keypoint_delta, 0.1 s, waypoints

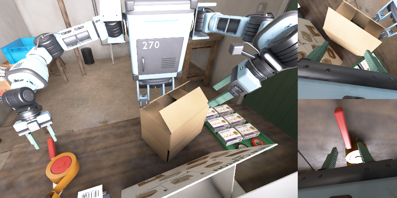R -446 489 368, 19 95 -26, 81 0 59, 55. L 216 265 380, -52 81 28, 48 0 88, 100. Base. Camera 586, -1 59 81, 100 2 0

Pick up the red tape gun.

R500520490500500500500500500 L499500500501500500501500500 B500500500
